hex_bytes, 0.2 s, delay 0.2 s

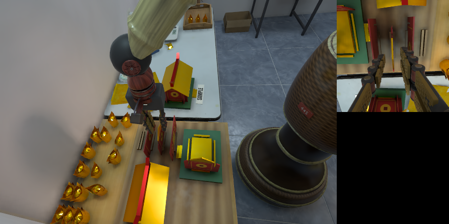R -100 472 291, 0 100 1, -99 0 12, 30. Base. Camera 605, -11 80 59, 99 13 0

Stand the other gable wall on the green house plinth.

7FC7FA837800800800FFF800800800
